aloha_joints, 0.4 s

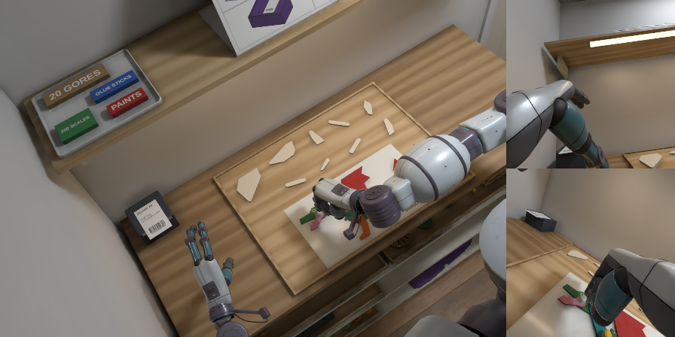R joints 65 44 -87 126 2 -79 91, 584 -48 63, 30 9 -95, 95 -2 30, 0, tips 30 55 100, 26 59 153, 8 54 93. L joints 5 32 0 112 -69 11 125, 661 268 170, 74 -54 -40, -52 -9 -85, 119, tips 22 14 152, 30 -130 154, 6 -130 154. Torso joints 555. Base. Camera 26 432 1402, 50 -27 -83, -65 -74 -16
[0.081, 0.561, -0.001, 1.957, -1.203, 0.186, 2.184, 1.00, 0.022, 0.014, 0.152, 0.030, -0.130, 0.154, 0.006, -0.130, 0.154, 1.133, 0.770, -1.524, 2.202, 0.041, -1.372, 1.596, 0.00, 0.030, 0.055, 0.100, 0.026, 0.059, 0.153, 0.008, 0.054, 0.093, 0.555, 0.000, 0.000, 0.000]

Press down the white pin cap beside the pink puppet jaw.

[0.082, 0.561, -0.001, 1.957, -1.203, 0.186, 2.184, 1.00, 0.022, 0.014, 0.152, 0.030, -0.130, 0.154, 0.006, -0.130, 0.154, 1.126, 0.768, -1.533, 2.190, 0.027, -1.363, 1.604, 0.00, 0.030, 0.055, 0.099, 0.026, 0.059, 0.153, 0.008, 0.054, 0.093, 0.555, 0.000, 0.000, 0.000]
